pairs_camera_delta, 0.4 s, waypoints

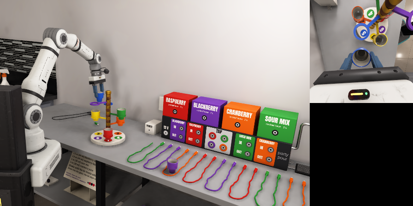R -355 -55 1715, 10 98 19, -44 21 -87, 52. Base. Camera 1518, 5 -97 -26

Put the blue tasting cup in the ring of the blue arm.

position x=+39 y=-9 z=-29 rotation rx=+0.0 ry=-0.3 rz=-0.8 grip=-10 | base forward=+0 left=+0 turn_left=+0.0
